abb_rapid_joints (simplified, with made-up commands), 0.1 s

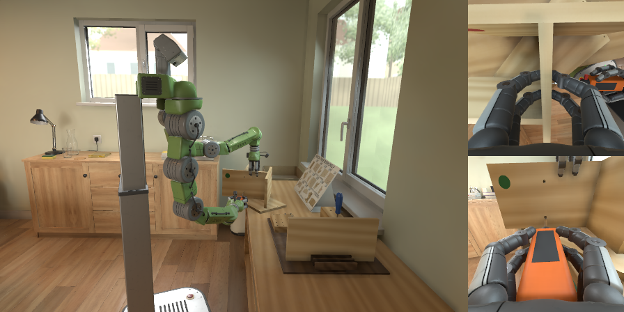R joints -34 -9 9 71 133 -32 -31, 452 168 787, 56 83 -5, 83 -56 0, 30, tips 19 -23 145, 18 23 145, -18 26 146, -18 -25 146. L joints 8 14 59 36 52 -138 99, 590 268 907, 3 0 -100, -58 -81 -2, 7, tips 19 12 144, 18 -11 146, -18 -10 144, -18 13 145. Torso joints 683. Base. Camera -108 -1220 1362, 34 92 -20, 94 -35 1
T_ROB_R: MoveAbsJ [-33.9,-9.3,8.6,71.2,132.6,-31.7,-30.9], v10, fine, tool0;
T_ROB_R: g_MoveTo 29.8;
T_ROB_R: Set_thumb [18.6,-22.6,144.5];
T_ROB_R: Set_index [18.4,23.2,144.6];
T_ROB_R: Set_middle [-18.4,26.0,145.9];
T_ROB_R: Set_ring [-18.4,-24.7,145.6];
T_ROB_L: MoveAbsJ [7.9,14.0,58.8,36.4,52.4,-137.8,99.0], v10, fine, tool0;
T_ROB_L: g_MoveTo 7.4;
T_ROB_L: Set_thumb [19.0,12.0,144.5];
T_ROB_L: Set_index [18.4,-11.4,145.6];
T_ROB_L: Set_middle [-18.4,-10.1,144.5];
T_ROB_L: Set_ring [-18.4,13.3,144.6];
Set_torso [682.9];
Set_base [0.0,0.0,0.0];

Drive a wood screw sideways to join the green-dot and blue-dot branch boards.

T_ROB_R: MoveAbsJ [-34.1,-8.2,8.5,70.2,132.3,-31.4,-30.7], v50, fine, tool0;
T_ROB_R: g_MoveTo 14.9;
T_ROB_R: Set_thumb [17.2,12.5,126.5];
T_ROB_R: Set_index [19.4,-25.8,111.7];
T_ROB_R: Set_middle [-17.4,-25.0,115.8];
T_ROB_R: Set_ring [-17.4,25.3,114.6];
T_ROB_L: MoveAbsJ [7.5,13.8,55.8,36.7,50.9,-135.3,97.4], v150, fine, tool0;
T_ROB_L: g_MoveTo 0.0;
T_ROB_L: Set_thumb [18.7,-21.6,121.9];
T_ROB_L: Set_index [18.4,36.9,106.2];
T_ROB_L: Set_middle [-18.4,34.7,107.9];
T_ROB_L: Set_ring [-18.4,-34.7,107.9];
Set_torso [681.8];
Set_base [0.1,-0.3,0.0];
